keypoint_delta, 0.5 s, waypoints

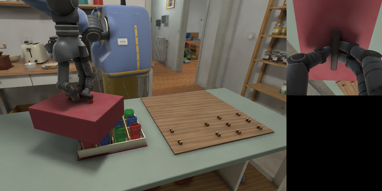R -214 204 458, -1 100 -1, 30 1 95, 10, tips 0 -15 176, 15 17 178, -15 17 178. Base. Camera 404, 0 42 91, 100 -1 0

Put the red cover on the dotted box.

R588507523516500512487499493t500520491i500484494m500484494 B500500500
